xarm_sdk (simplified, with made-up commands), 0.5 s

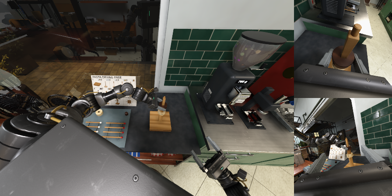R 372 -130 1092, 48 84 24, 87 -50 0, 110. L 552 135 1041, 38 -72 -57, -88 -47 -1, 59. Base. Camera 119 37 1610, 58 31 -75, 47 -88 0
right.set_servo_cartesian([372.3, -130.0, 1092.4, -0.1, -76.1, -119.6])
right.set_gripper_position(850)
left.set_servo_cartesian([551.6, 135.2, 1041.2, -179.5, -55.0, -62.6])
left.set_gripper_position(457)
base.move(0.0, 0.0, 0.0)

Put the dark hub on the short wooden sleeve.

right.set_servo_cartesian([372.6, -129.9, 1092.2, -0.2, -76.1, -119.5])
left.set_servo_cartesian([551.6, 135.2, 1040.4, -179.5, -55.0, -62.6])
left.set_gripper_position(604)
base.move(-0.1, 0.1, 0.0)
